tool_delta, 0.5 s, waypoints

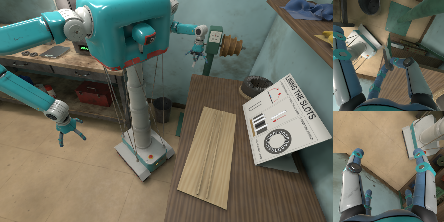R -467 687 509, -16 97 19, 93 21 -31, 126, tips 0 -73 123, 72 0 123, 0 72 123, -72 0 123. L 248 606 1173, -2 100 -2, 66 3 75, 9, tips 0 15 123, 98 0 107, 0 -8 123, -97 0 107. Base. Camera 1605, 2 71 71, 100 -3 0

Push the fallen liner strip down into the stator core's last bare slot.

R500500500t500500500i500500500m500500500r500500500 L443494459500497523499t500499500i500500500m500499500r499500499 B500500500
